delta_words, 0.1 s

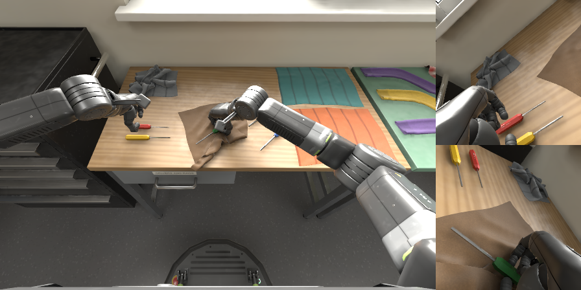R 8 560 448, 0 100 0, -70 0 72, 8, tips 17 30 106, 18 61 108, 6 44 74, -10 40 66, -21 39 59. L -247 465 400, 0 100 0, -1 0 -100, 13, tips 17 -27 106, 17 -66 108, 6 -44 74, -10 -40 66, -21 -39 59. Base. Head 0 52. Camera 1337, 0 83 56, 100 0 0

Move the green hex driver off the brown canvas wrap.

R down 2 close 3t501503499i501496498m500500499r500500500l501500500 L right 0 open 1t500500500i500500500m500500500r500500499l499500500 E499500
